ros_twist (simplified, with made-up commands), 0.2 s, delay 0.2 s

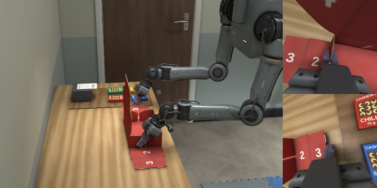R 540 -277 31, 51 17 -84, -2 -98 -20, 0. L 560 115 31, 59 -2 -81, 2 -100 4, 7. Base. Camera 753 1520 948, -13 -90 -42, -99 14 1

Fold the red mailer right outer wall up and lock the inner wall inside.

right_twist: {linear: {x: 0.000, y: 0.105, z: 0.168}, angular: {x: 0.00, y: 0.00, z: 0.00}}
right_gripper: {position: 0.000}
left_twist: {linear: {x: -0.005, y: -0.001, z: -0.024}, angular: {x: 0.08, y: -0.04, z: 0.03}}
left_gripper: {position: 0.000}
cmd_vel: {linear: {x: 0.000, y: 0.000}, angular: {z: 0.00}}
